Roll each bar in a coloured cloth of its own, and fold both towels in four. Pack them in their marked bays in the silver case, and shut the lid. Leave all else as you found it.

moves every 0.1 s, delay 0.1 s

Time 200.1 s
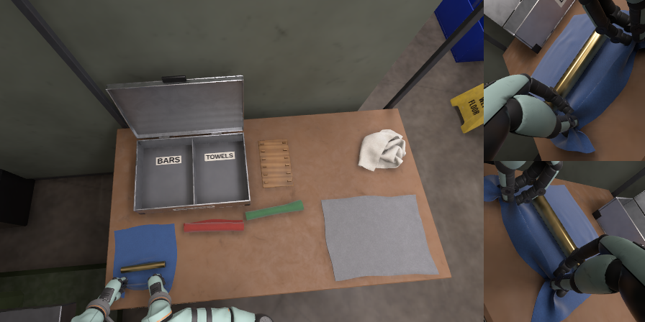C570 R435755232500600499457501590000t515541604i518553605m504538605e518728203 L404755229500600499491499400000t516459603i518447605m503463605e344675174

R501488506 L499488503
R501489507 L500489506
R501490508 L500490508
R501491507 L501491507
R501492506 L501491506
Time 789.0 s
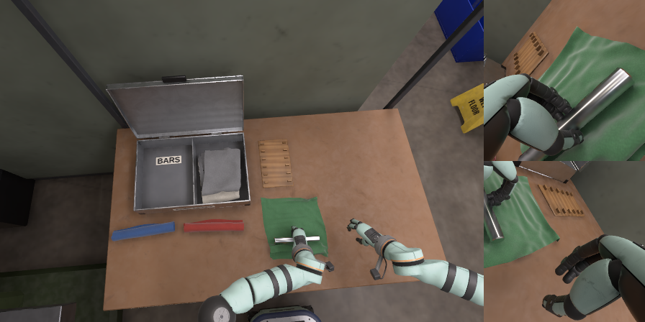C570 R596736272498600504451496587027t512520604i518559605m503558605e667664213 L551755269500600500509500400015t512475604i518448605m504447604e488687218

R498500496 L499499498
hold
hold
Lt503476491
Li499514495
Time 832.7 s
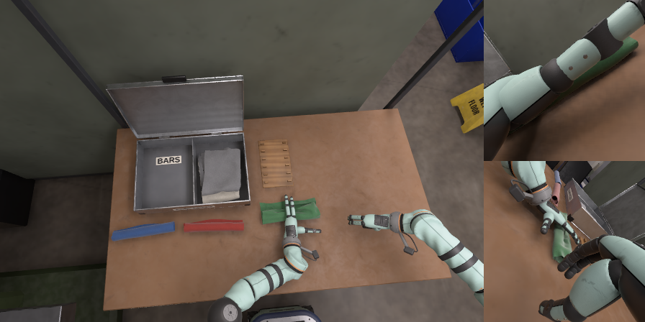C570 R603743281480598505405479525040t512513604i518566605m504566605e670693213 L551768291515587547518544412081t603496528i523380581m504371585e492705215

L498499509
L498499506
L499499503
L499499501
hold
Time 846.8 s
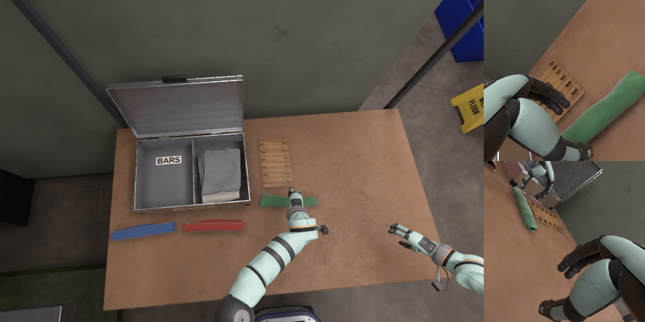C570 R631733269479594526438467571040t512513604i518566605m504566605e691672184 L548741297500600503502503400050t513492604i518430605m504429605e498677220

R516496488502511501500
R517496487502511501500
R520496485503513501500
R523496484503515501500
R525496483504516501500
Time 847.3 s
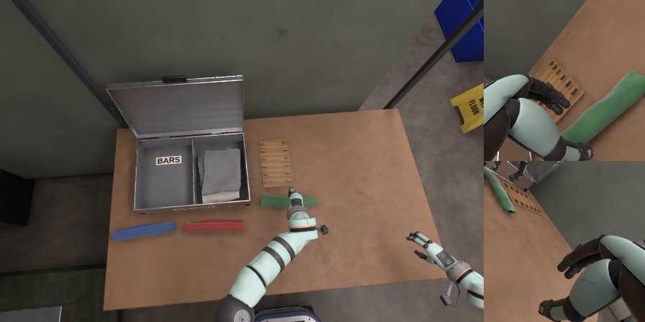C570 R641731263483593533454463580040t512513604i518566605m504566605e694667171 L548741297500600503502503400050t513492604i518430605m504429605e498677220

R525495482504516502500
R523494482504515503500e491470491
R522494483504514502500
R521495485503513501500
R516497488502510501500
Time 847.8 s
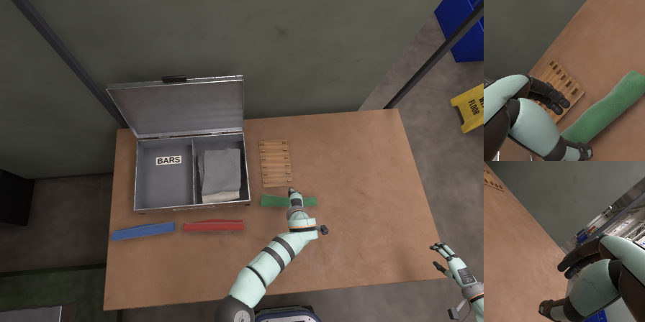C570 R656729254492589545482455587040t513513604i518566605m504566605e690653164 L548741297500600503502503400050t513492604i518430605m504429605e498677220

R510498492501506501500
R505498496500503500500
hold
hold
hold
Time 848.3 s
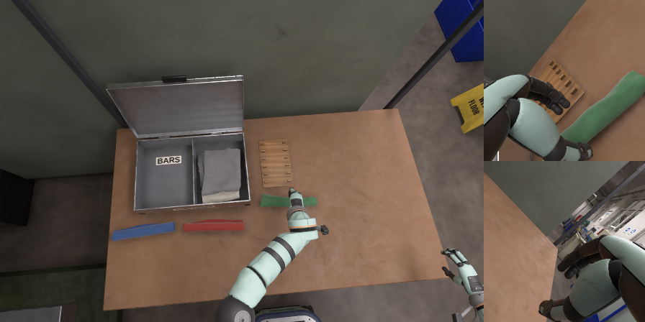C570 R661728251496588547492453588040t513513604i518566605m504566605e689649163 L548741297500600504502504400050t513492604i518430605m504429605e498677220

hold
R500498498 L500498498
L501498498 B501502500
L502498497 B502503500
L501499496 B503503500
L502499496 B504504500
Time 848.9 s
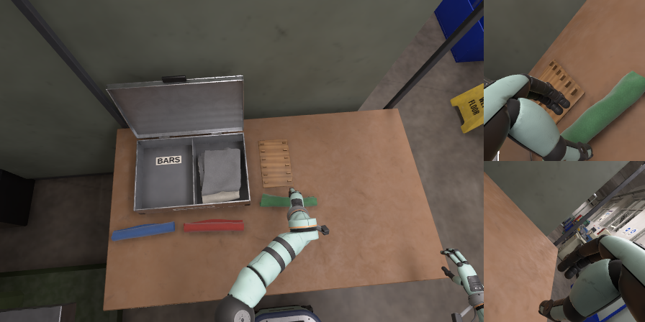C570 R661728251496588547492453588040t513513604i518566605m504566605e688649163 L548741297499600504502504400050t513492604i518430605m504429605e498677220

L504499496 B504505500
L505498495 B504505500
L505498493 B505506500
L506498493e505497500 B506507500
L507499494e507497500 B506507500
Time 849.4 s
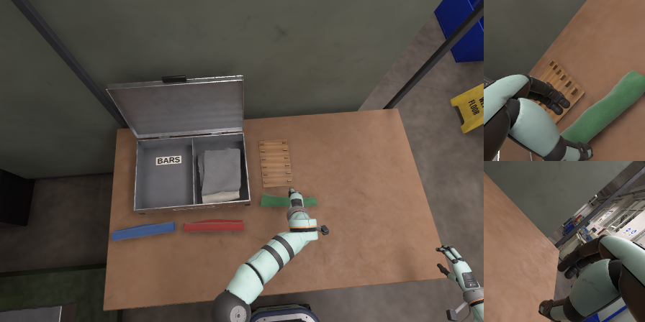C570 R657728253496588547492453588040t513513604i518566605m504566605e685649165 L548741297499600504502504400050t513492604i518430605m504429605e496676222

L507499493 B507508500
L508498492500499500500 B507509500
L509498492 B508509499
L509498491 B508510499
L510499491 B508510500
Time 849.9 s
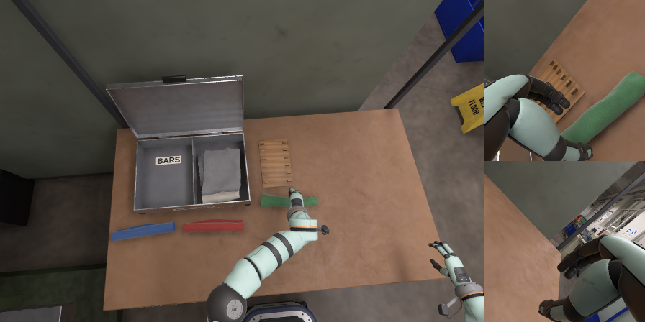C570 R652728257496588547492453588040t513513604i518566605m504566605e680649168 L548741297499600504502504400050t513492604i518430605m504429605e494675226

L510499491 B509511500
L511498491 B510511500
L511498490 B510511500
L511499490 B510512500
L511498490 B510512500
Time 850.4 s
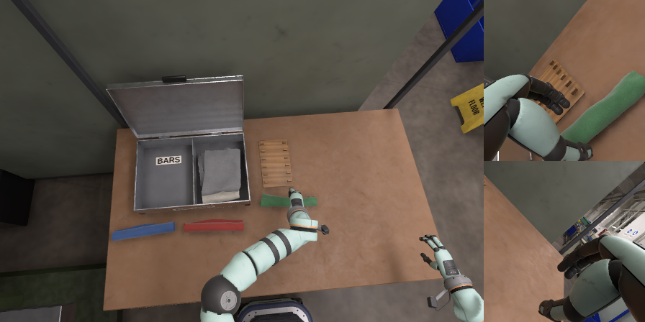C570 R646728262496588547492453588040t513513604i518566605m504566605e674649173 L548741297499600504502504400050t513492604i518430605m504429605e491674230

L512498489 B510512500
L513498489 B510513500
L512498490 B511513499
L512499489 B511513499
L513499490 B511513500
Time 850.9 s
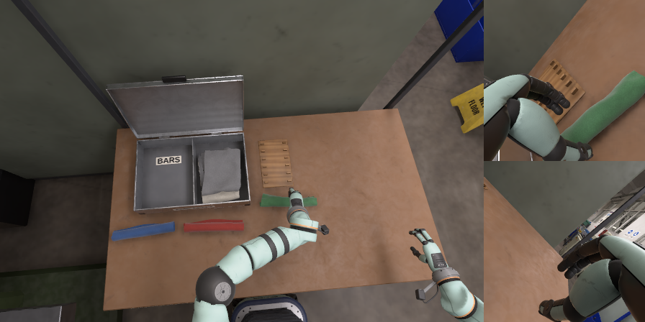C570 R638728266496588547492453588040t513513604i518566605m504566605e666649178 L548741297499600504502504400050t513492604i518430605m504429605e487673235

L512498489 B511513500
L512498489 B511513500
L512498489 B510513500
L512498490 B510513500
L512498489e513498498 B510512500
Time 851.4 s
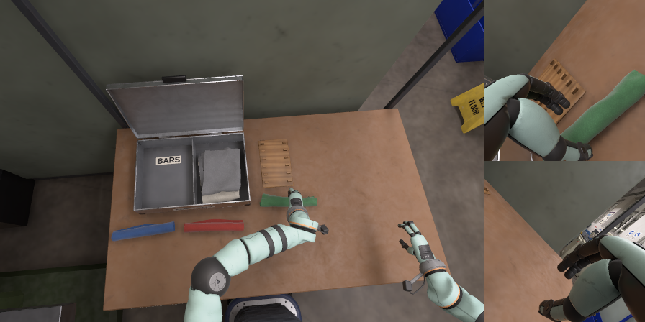C570 R631728271496588547492453588040t513513604i518566605m504566605e658649183 L547741297499600504502504400050t513492604i518430605m504429605e484673240

L512498490 B510512499
L512499490 B510512499
L511499490 B510512500
L510498491 B510511500
L510498491 B509511500
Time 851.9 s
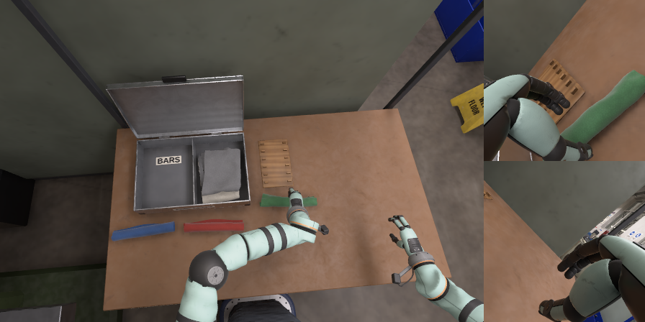C570 R624728277496588547492453588040t513513604i518566605m504566605e651649188 L548741297499600504502504400050t513492604i518430605m504429605e483672244

L510498491 B509510500
L510498491 B509510500
L509499492 B508510500
L508499492 B507509500
L507498492 B507508500
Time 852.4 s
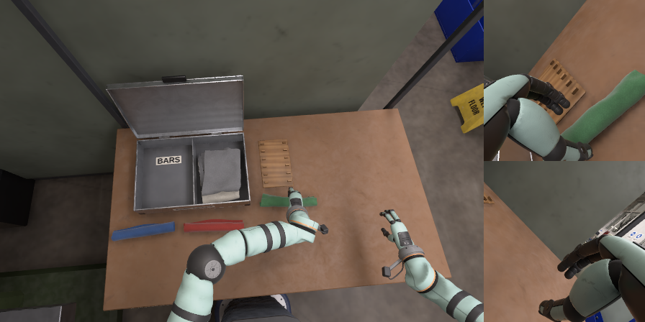C570 R618728281496588547492453588040t513513604i518566605m504566605e645649192 L547741298499600504502504400050t513492604i518430605m504429605e482672247

L507498493 B506508500
L507498494 B506507499
L506498494 B506506499
L505498495 B505506500
L504499495 B504505500
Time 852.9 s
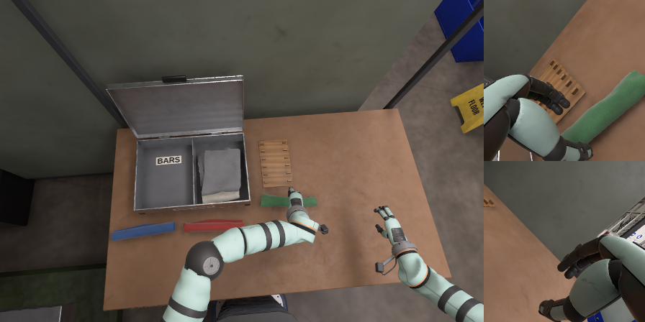C570 R614728284496588547492453588040t513513604i518566605m504566605e641649195 L547741298499600503502503400050t513492604i518430605m504429605e481672249

L503498495 B503504500
L503498496 B503503500
L502498497 B502503500
L501498498 B501502500
L500498498
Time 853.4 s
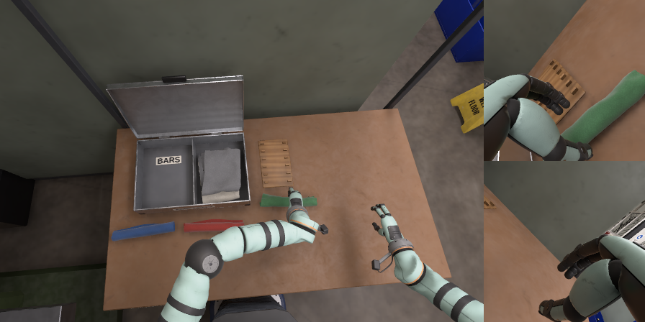C570 R612728285496588547492453588040t513513604i518566605m504566605e638649196 L547741298499600503502503400050t513492604i518430605m504429605e480672250

hold
hold
hold
hold
B501501500
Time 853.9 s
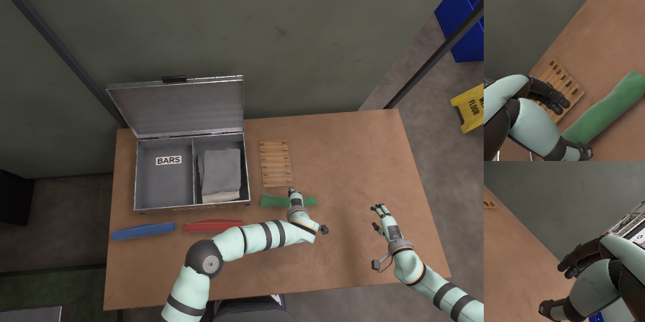C570 R611728285496588547492453588040t513513604i518566605m504566605e638649197 L548741297499600504502504400050t513492604i518430605m504429605e480672250

B506509501
B514520501
B519525501
B517523502
B509513501
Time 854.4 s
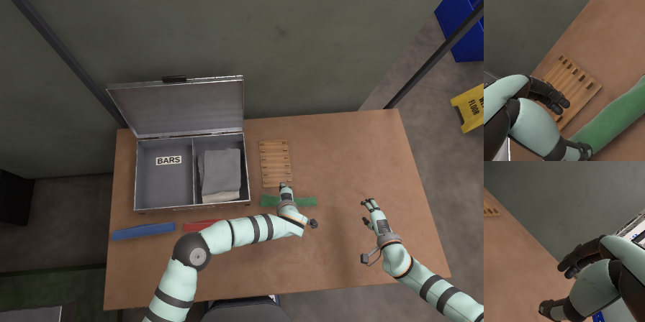C570 R602728291496588547492453588040t513513604i518566605m504566605e631649202 L538741303500600504502504400050t513492604i518430605m504429605e472672255

hold
hold
hold
hold
hold
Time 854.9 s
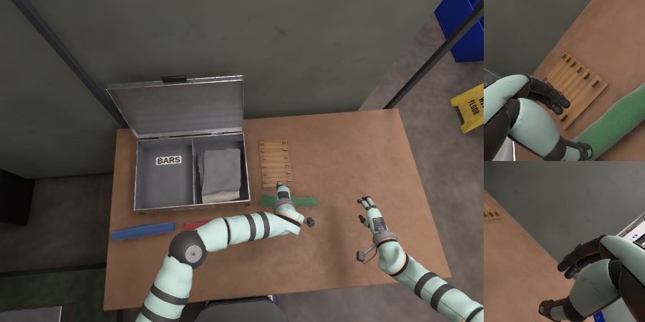C570 R601728291495588547492453588040t513513604i518566605m504566605e627649203 L538740303499600504502504400050t513492604i518430605m504429605e469672256

hold
hold
hold
hold
hold
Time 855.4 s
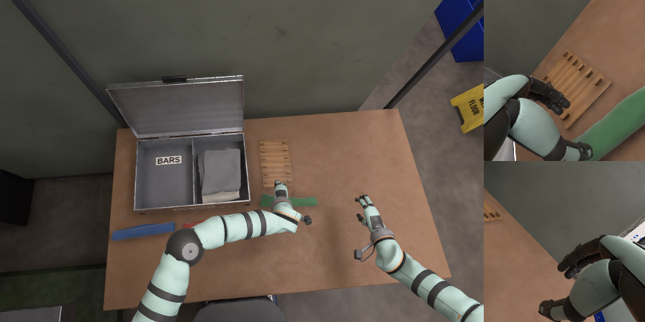C570 R600728292496588547492453588040t513513604i518566605m504566605e627649204 L536741304500600503502503400050t513492604i518430605m504429605e469672257

R498500500 L498498500
R498505500e503511500 L497497500e499503502
R499510499e502515499 L498497499e498504504
R499513499e499516501 Le498506505
R499514499e498515502 Le498507505
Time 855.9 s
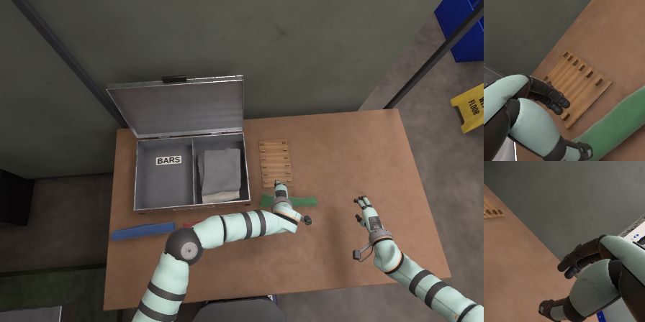C570 R600732292496588547492453588040t513513604i518566605m504566605e628653204 L536741304500600503502504400050t513492604i518430605m504429605e468673257

R499515499500500500500e498516502 Le498507506
R499514499e498516501 Le498507505
R499512499e499515501 L499498498e498508505
R499508499e500513500 Le499507504
R499504498e500510499 L499499499
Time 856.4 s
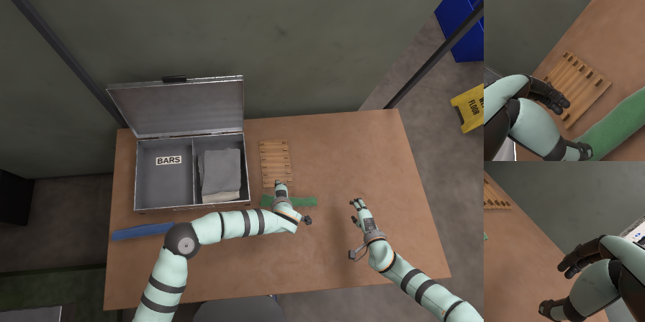C570 R600741292496589546492453588040t513513604i518566605m504566605e627661204 L536741304500600504502504400050t513492604i518430605m504429605e466676261

Re501507498 L499499499
hold
hold
hold
hold
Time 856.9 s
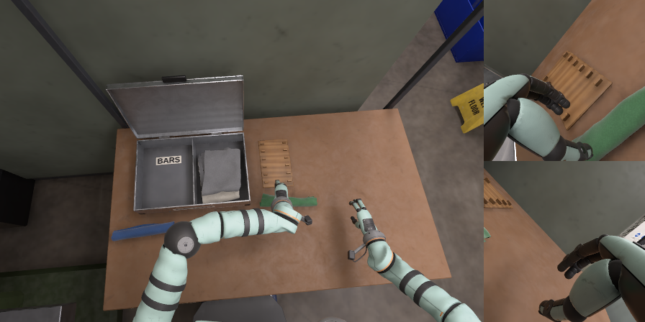C570 R600742292496588546492453588040t513513604i518566605m504566605e626663203 L536740304499600504502504400050t513492604i518430605m504429605e466677261

hold
Le498511503
L499499498e495523506
Le494528506
L500499499e497526504
L502501499e502516501
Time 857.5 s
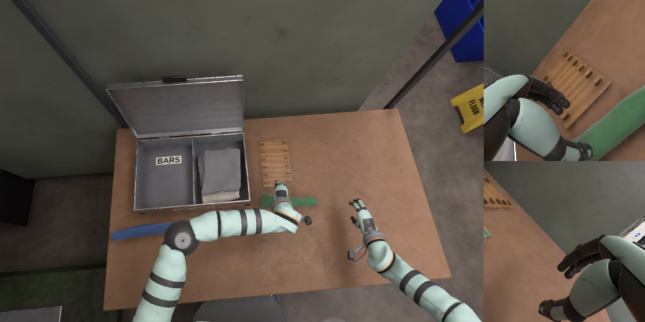C570 R600742292496588546492453588040t513513604i518566605m504566605e627663203 L536741304499600503502503400050t513492604i518430605m504429605e464685263

L504503498500500500500e506508499
L509505497499500500500
L513507497
L515510497499501499500
L516511497498501499500
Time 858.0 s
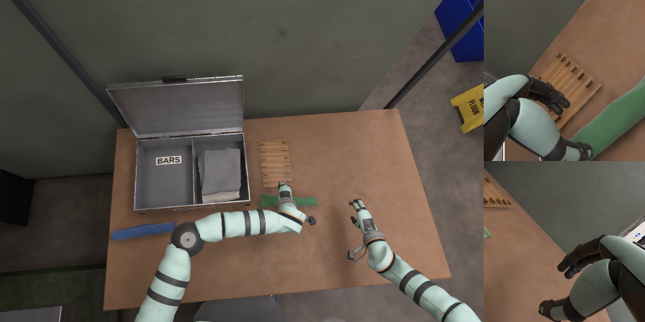C570 R600742292496588546492453588040t513513604i518566605m504566605e627663203 L540743304499600502502502400050t513492604i518430605m504429605e468690263

L514510497
L510510497e514504494
L504510498
L501508498
L500508499
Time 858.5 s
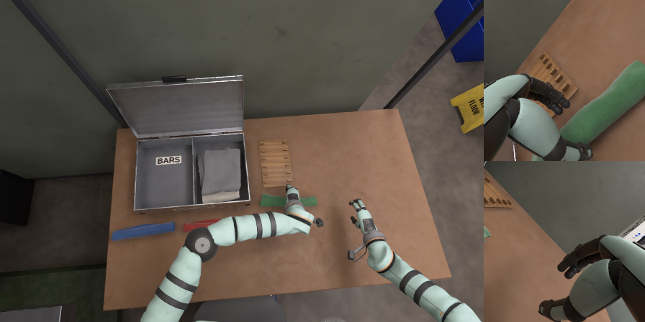C570 R600742292496589546492453588040t513513604i518566605m504566605e626663203 L547750303500600500501500400050t513492604i518430605m504429605e475694260

L500509499
L500509498
L499508498
L499507499e502511498
L500505499
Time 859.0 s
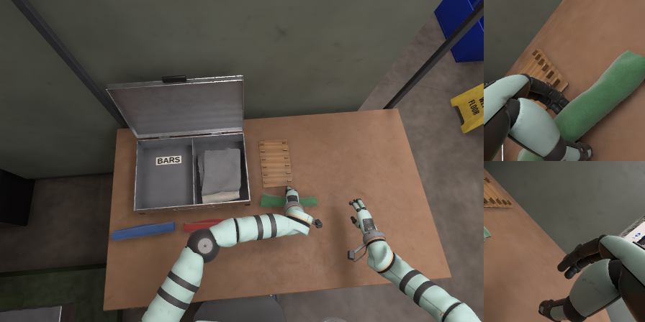C570 R600742292496588546492453588040t513513604i518566605m504566605e627663203 L548756303500600500501500400050t513492604i518430605m504429605e476698259

L499503498
L499502498
Lm499501500
hold
hold
Lt500495500i500504500m500504500
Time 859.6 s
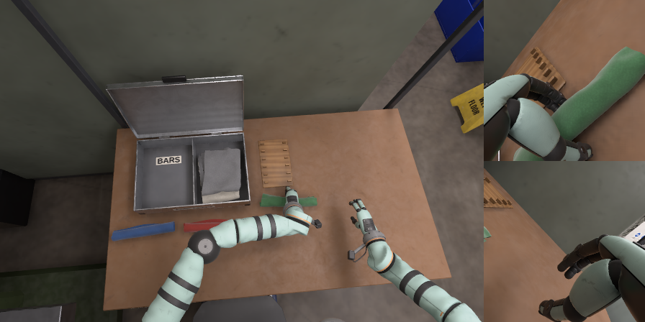C570 R600742292496588546492453588040t513513604i518566605m504566605e627663203 L548757303500600500501500400050t513492604i518430605m503429605e476700259

Lt500490500i500510500m500509500
Lt500488500i500512500m500512500e503498499
L499502498t500488500i500512500m500512500
Lt500489500i500513500m500512500
L499503499t500489500i500509500m500505500
Lt500488500m500505500
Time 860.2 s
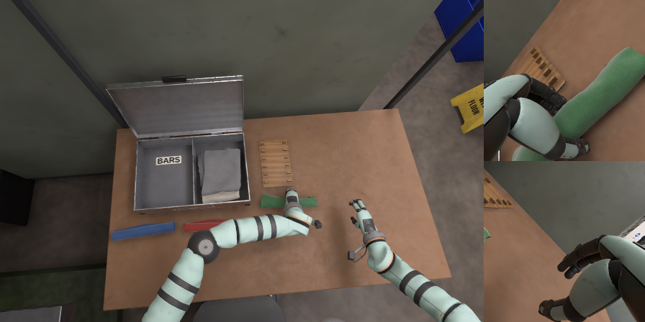C570 R600742292496588546492453588040t513513604i518566605m504566605e627663203 L548757302500600500501500400031t513485605i518441606m503443605e476698259

Lt500496499i500506499
Lt501484495i500513496m500507498
Lt503473490i499519493m501511496
Lt503469488i499520492m501512495
hold
